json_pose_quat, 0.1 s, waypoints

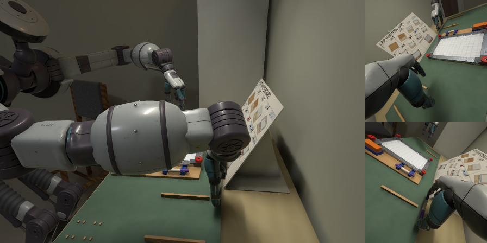R 918 -293 836, 0 -1 -100, 1 100 -1, 57, tips 22 10 153, 22 121 155, 9 54 85. L 704 261 906, -1 0 -100, -77 64 0, 49, tips 21 -11 153, 22 -106 155, 9 -54 92. Base. Camera 932 -871 1242, -16 93 -34, 99 16 -4
{"right": {"position": [0.918, -0.293, 0.836], "rotation": [0.001, -0.004, -1.000, 0.003], "gripper": 0.057, "thumb": [0.022, 0.010, 0.153], "index": [0.022, 0.121, 0.155], "middle": [0.009, 0.054, 0.085]}, "left": {"position": [0.704, 0.261, 0.906], "rotation": [0.004, 0.425, -0.905, 0.001], "gripper": 0.049, "thumb": [0.021, -0.011, 0.153], "index": [0.022, -0.106, 0.155], "middle": [0.009, -0.054, 0.092]}, "base": [0.000, 0.000, 0.000]}

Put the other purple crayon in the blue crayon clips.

{"right": {"position": [0.896, -0.277, 0.883], "rotation": [0.000, -0.122, -0.993, 0.003], "gripper": 0.043, "thumb": [0.022, 0.018, 0.153], "index": [0.022, 0.113, 0.156], "middle": [0.009, 0.054, 0.081]}, "left": {"position": [0.703, 0.261, 0.906], "gripper": 0.050, "thumb": [0.021, -0.010, 0.153], "index": [0.021, -0.107, 0.155], "middle": [0.009, -0.054, 0.091]}, "base": [0.000, 0.000, 0.001]}
